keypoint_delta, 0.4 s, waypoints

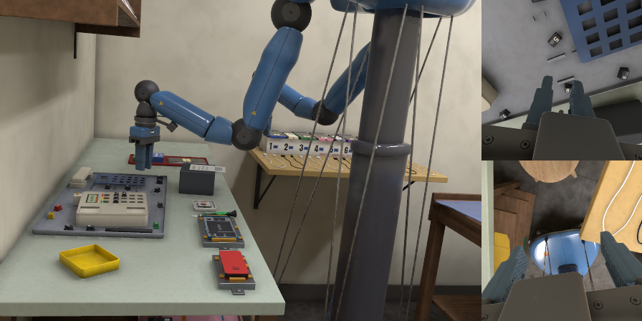R 89 305 2005, 0 100 0, 83 0 56, 94. L -270 356 1492, 0 100 -1, 42 1 91, 24. Base. Camera 441, 2 21 98, 100 -8 0

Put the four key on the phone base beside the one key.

R500500500 L526510629517500491486501515 B500500500
